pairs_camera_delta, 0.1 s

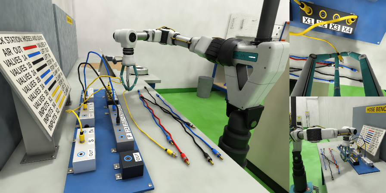R -94 -44 944, -3 92 40, 2 -40 92, 7, tips 0 -7 198, 12 10 200, -7 0 197. Base. Camera 354, 6 -94 -35

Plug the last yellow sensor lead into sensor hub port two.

position x=+6 y=-17 z=-14 rotation rx=-5.9 ry=+8.6 rz=+7.6 grip=-2 thumb thumb_x=+0 thumb_y=+12 thumb_z=-4 index index_x=-21 index_y=-15 index_z=-9 middle middle_x=+15 middle_y=-5 middle_z=-6 | base forward=+0 left=+0 turn_left=+0.0
